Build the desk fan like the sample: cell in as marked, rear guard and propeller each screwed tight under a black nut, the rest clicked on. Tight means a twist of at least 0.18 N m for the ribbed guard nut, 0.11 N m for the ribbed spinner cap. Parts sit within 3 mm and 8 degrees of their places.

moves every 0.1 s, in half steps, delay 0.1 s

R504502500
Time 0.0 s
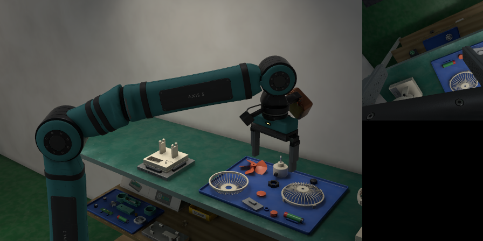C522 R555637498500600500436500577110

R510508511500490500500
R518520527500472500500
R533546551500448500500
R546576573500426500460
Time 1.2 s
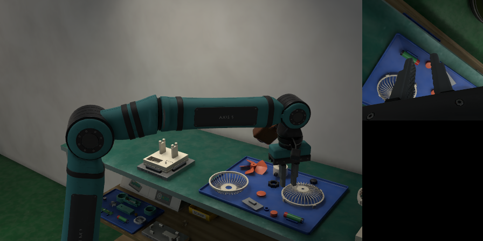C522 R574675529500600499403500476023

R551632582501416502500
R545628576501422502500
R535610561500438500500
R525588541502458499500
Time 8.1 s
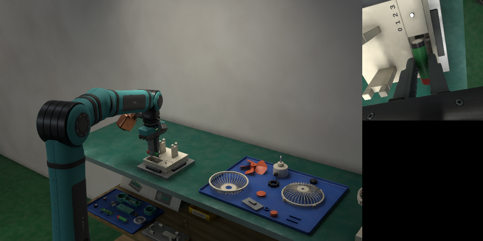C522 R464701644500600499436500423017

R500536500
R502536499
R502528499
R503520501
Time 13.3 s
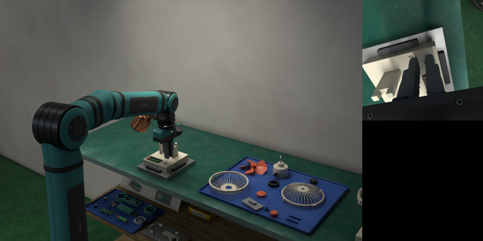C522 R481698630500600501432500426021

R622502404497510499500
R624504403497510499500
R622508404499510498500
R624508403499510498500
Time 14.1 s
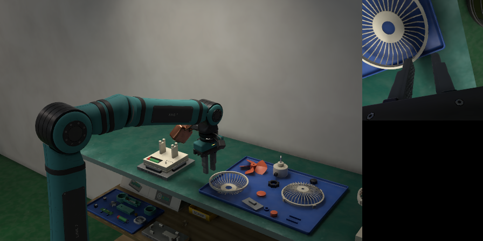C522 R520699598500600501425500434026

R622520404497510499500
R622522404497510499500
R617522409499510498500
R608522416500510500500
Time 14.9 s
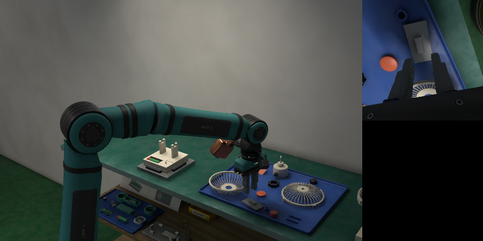C522 R553705571499600501419500442026

R507506496
hold
hold
hold
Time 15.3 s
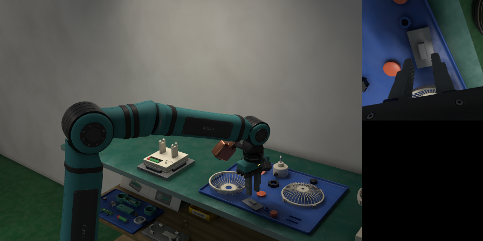C522 R554705570500600500419500442026

R503516501
R503530501
R502542499498502501500
R502546499
R502544499
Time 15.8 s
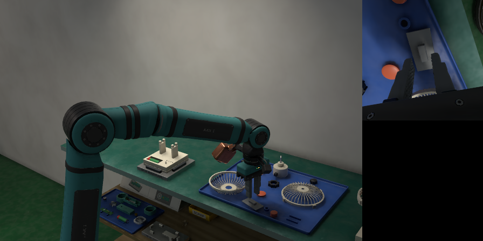C522 R554709571500600500418500442026

R503538501
R503528501
R502518499
hold
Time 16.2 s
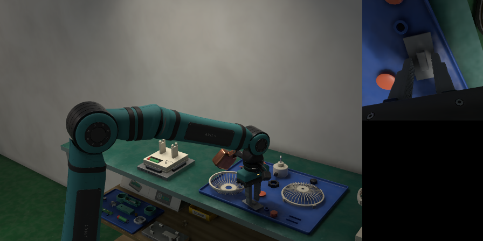C522 R554715571500600499418500443026

R502506499
hold
R503504501500500500474
hold
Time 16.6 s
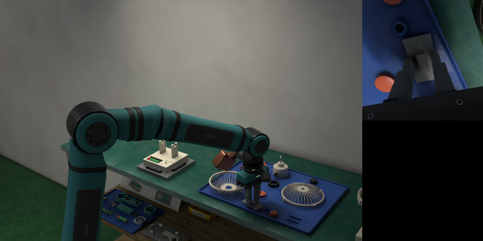C522 R554716570500600499418500443026

hold
hold
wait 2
R500476500
R496448505
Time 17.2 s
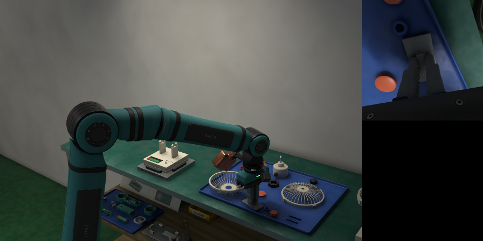C522 R554716571500600499418500443011

R471420526501496502500
R442414550501494502500
R412426574500492500500
R395442585500492500500
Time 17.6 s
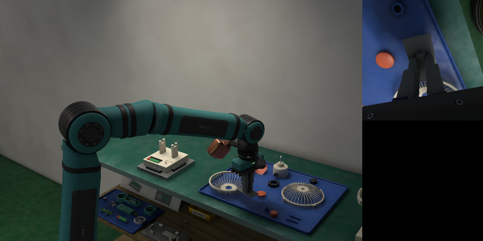C522 R548703575500600500419500441011

R385462592500490500500
R381474596501490502500
R379484597501490502500
R377490598501490502500
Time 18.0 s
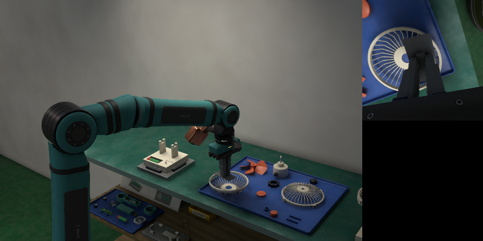C522 R529696591501600499422500437011

R377494598501490502500
R378498600501488502500
R378502600503488501500
R378504600503490501500
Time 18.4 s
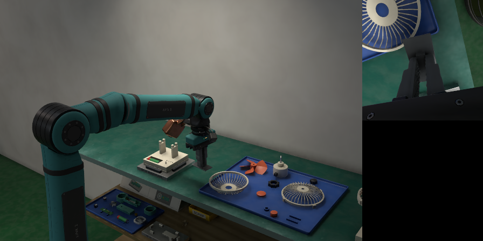C522 R509695607501600499426500432011

R375506599504490503500
R375510599502490504500
R378512600501488502500
R378516600501490502500
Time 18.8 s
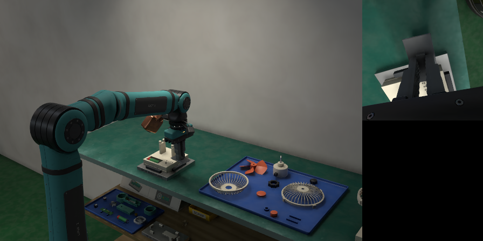C522 R488695624501600499430500428011

R383518596501490502500
R392520588501490502500
R415522570
R439520551501494502500
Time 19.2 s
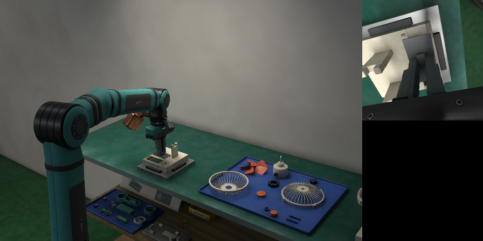C522 R469698639501600499435500424011

R465516529
hold
hold
hold
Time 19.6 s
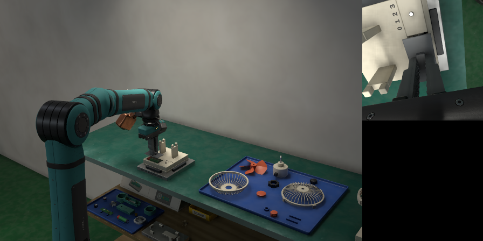C522 R463700644500600500436500423011

hold
R503512501
R503524501
R503532501
R503532501
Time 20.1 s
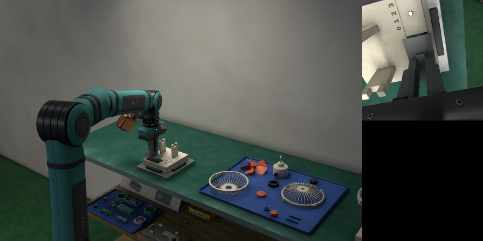C522 R463702644500600500436500423011

R503526501
R503518501
hold
hold
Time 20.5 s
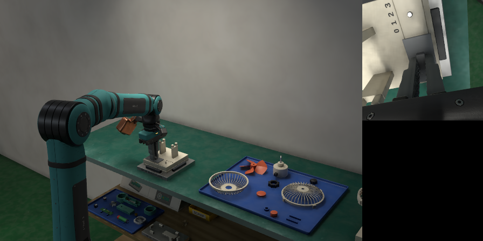C522 R463706644500600500436500423011

R503512501
R503516501
R502522499
R502526499
R503526501
R503524501
R503516501
R503506501
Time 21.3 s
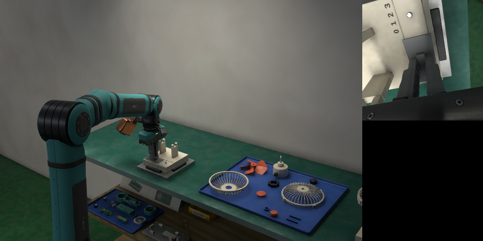C522 R463706644500600500436500423011

R503504501
hold
hold
hold
R503504501500500500511
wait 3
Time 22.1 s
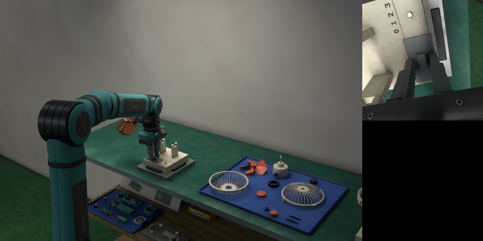C522 R463706645500600500436500423022

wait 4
R502500499
hold
hold
R504474498
R510448493501502502500
R537428472501512502500
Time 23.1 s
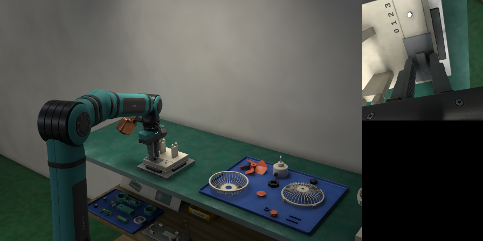C522 R463705644500600500436500423022

R567426446500522500500
R596442424500530500500
R611460410500534500518
R619480404500538500500
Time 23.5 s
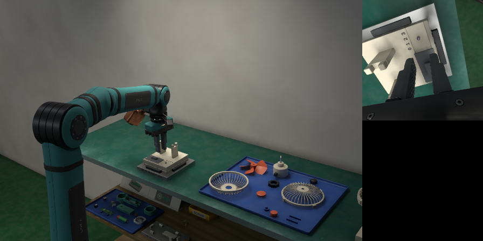C522 R474693636500600500427500431024

R622492400500540500500
R622500400499540498500
R622506400497538499500
R622510400497538499500
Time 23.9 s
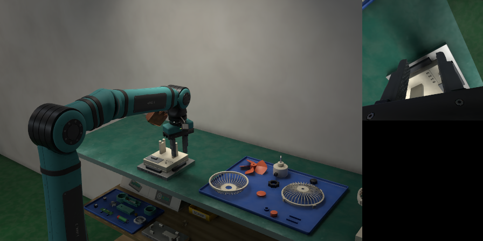C522 R493691619500600501414500449040

R624514399497538499500
R624518399499540498500
R622520400499540498500
R622522400499540498500
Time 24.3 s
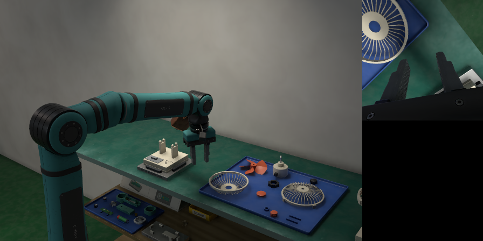C522 R512692603499600500405500469040

R622522400499538498500
R622524400499538498500
R622526400497538499500
R622530400498538501500
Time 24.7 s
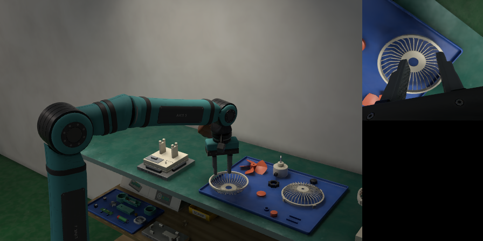C522 R531695586500600501400500491040

R622532400498538501500
R622532400499538498500
R621534403499538498500
R616534405499536498500
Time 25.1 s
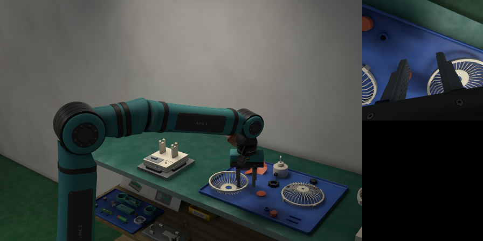C522 R550699570499600501401499513040

R607536414497534499500
R585532432497526499500
R561530451497518499500
R536520473499510498500
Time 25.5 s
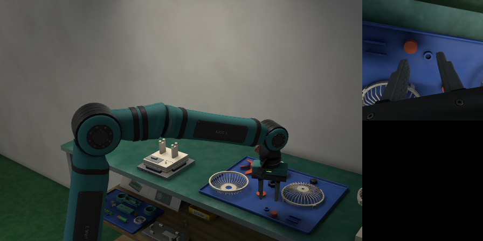C522 R566704556499600500405499530040

hold
R509506495
hold
hold
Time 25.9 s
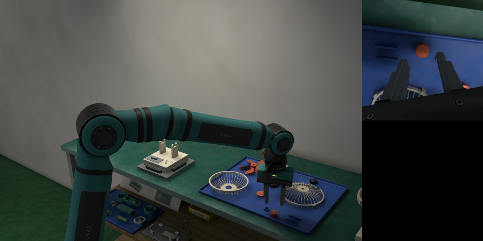C522 R569706554500600500406500533040

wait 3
R503504501
hold
hold
R501518502
R500530500
R500544500500502500500
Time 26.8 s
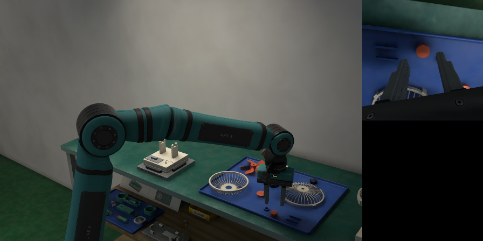C522 R569706554500600500406500533040

R500546500
R500546500
R503538501
R502530499
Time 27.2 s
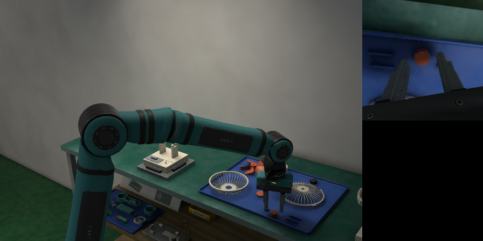C522 R569713554500600500406500534040

R502520499
hold
hold
hold
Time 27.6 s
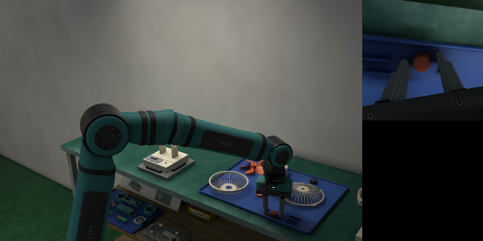C522 R569717554500600500406500534040

R503504501501500502460
hold
hold
hold
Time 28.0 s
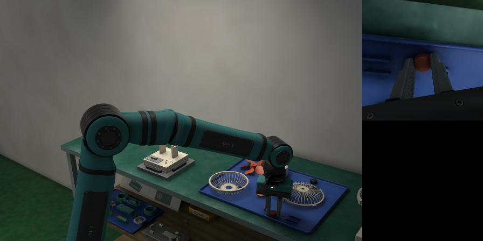C522 R569717554500600500406500534023

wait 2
R495480507
R480458519500498500500
R448442544
R418444569500496500500
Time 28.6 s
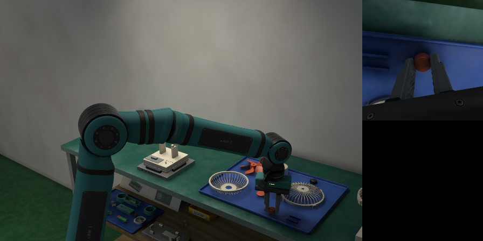C522 R567713556500600500406500534023

R397454588500494500500
R388464597
R383472600501494502500
R381476601501494502500
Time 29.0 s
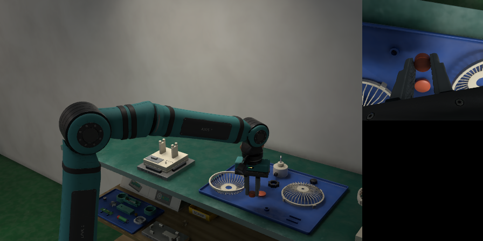C522 R553706568501600500405501531023

R379480602501494502500
R380482604501494502500
R380486604501494502500
R380490604501494502500
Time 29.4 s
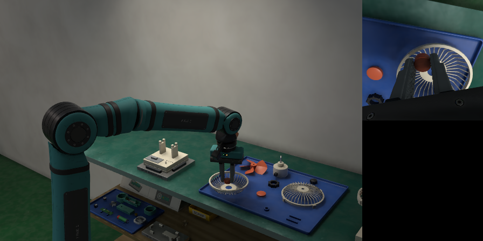C522 R531701587501600499404501528023

R379490602501494502500
R380492604501494502500
R380492604501494502500
R380494604503494501500
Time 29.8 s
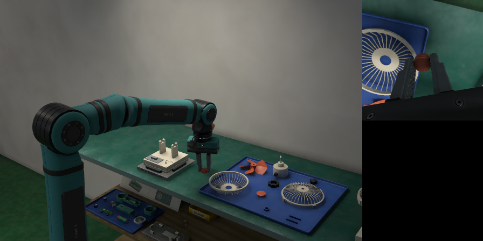C522 R511699604501600499403501524023

R378496605503494501500
R379498602502494504500
R383502600502494504500
R392504593
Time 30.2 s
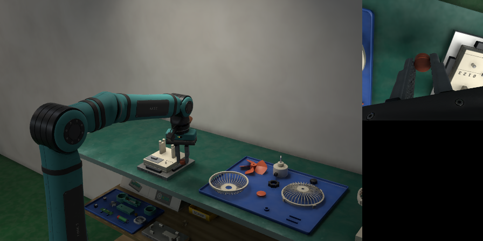C522 R493698619501600499402501521023

R413508576501496502500
R438510554
R466510531
R486508516
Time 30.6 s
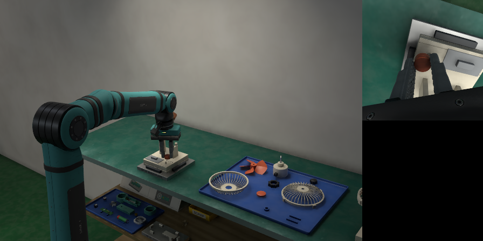C522 R477699633500600499402500519023

hold
hold
hold
hold
R502512499
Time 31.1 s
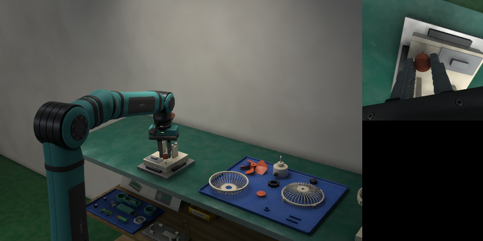C522 R475700634500600500402500519023

R501524497
R501534497
R504536498
R504528498
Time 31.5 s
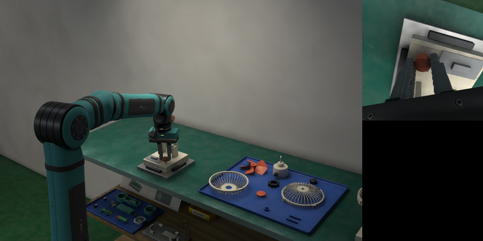C522 R475703634500600500402500519023

R503520501
hold
hold
hold
R502510499
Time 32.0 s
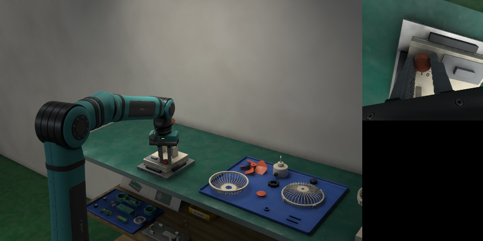C522 R475706634500600500402500519023

R502516499
R502520499
R502524499
R502530499
R502532499
hold
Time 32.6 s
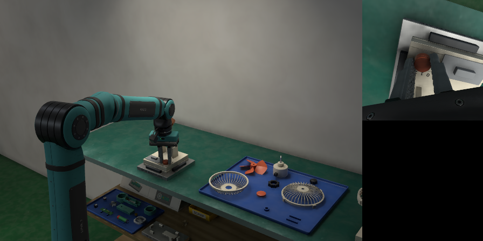C522 R475706634500600500402500519023

hold
R502526499
R502518499
R502510499
R502504499
hold
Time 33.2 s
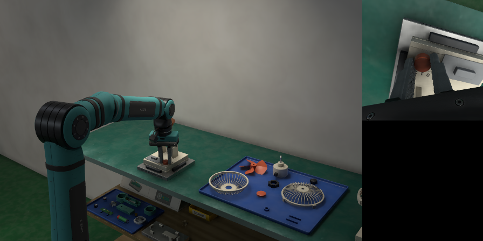C522 R475706634500600500402500519023

hold
R502502499
hold
hold
R502502499500500500510
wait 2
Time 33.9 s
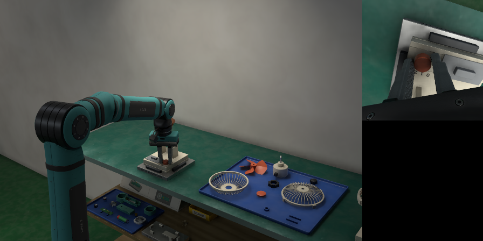C522 R475706634500600500402500519027

hold
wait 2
R515478499
R534456496
R576442491500498500500
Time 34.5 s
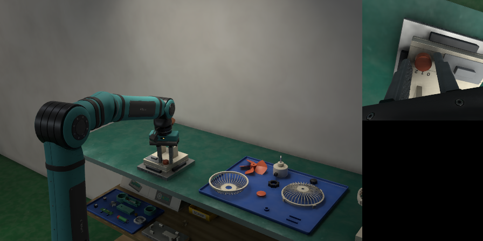C522 R476704634500600500402500519033

R615446489500496500500
R645458485500494500500
R660470484498494501503
R664478482500494500500
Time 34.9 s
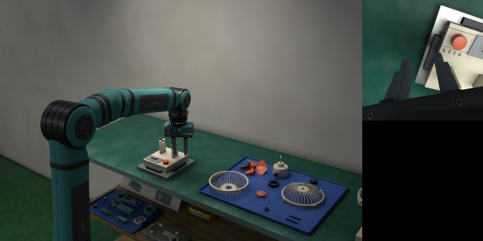C522 R494696632500600500401500516033

R665484481500494500500
R667488480500494500500
R667490480499494498500
R667494480499494498500
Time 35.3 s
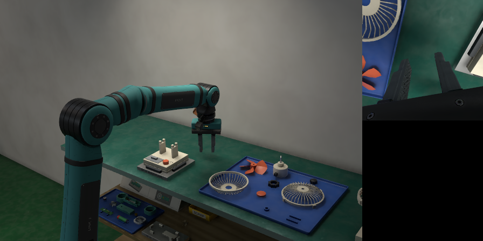C522 R521692629499600501401499513036

R665496481499494498500
R668500482499494498500
R668502482499494498500
R667504480500494500500
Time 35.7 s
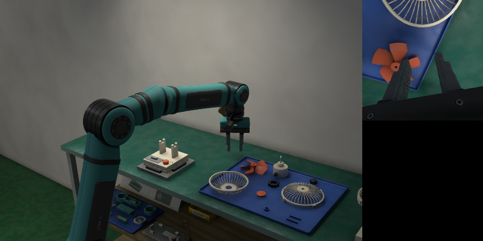C522 R544691626500600500401500510036

R665504481500494500500
R659508482
R648510483499496498500
R621514486499496498500
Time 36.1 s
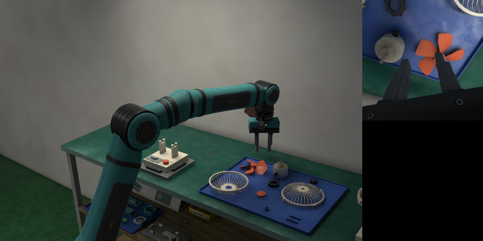C522 R574691622499600500400499507036

R588516489
R551514494
hold
hold
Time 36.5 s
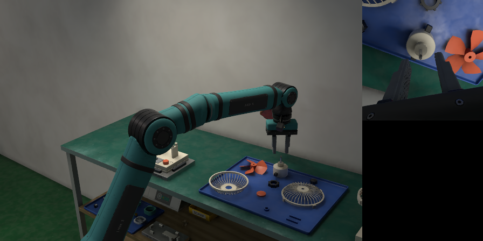C522 R587693621500600500400500505036

hold
R503502501
hold
R503510501
R503524501
R503538501
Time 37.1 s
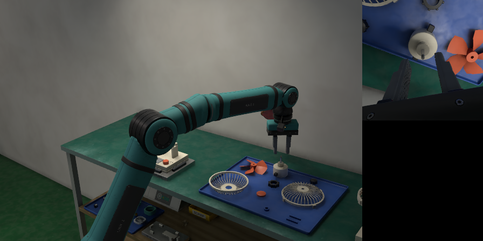C522 R588693620500600500400500505036

R503548501
R502552499
R502554499
R502548499
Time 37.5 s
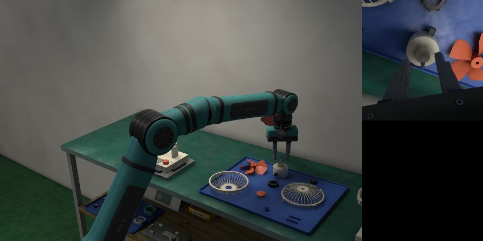C522 R588700621500600500400500505036

R502540499
R503530501
R503520501
R503514501
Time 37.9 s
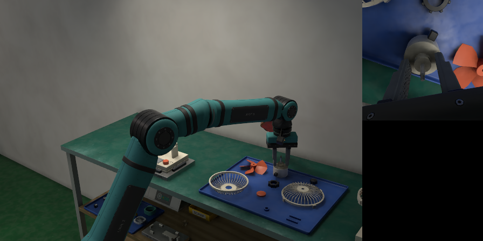C522 R588707621500600500400500505036

hold
hold
R502504499500498500464
hold
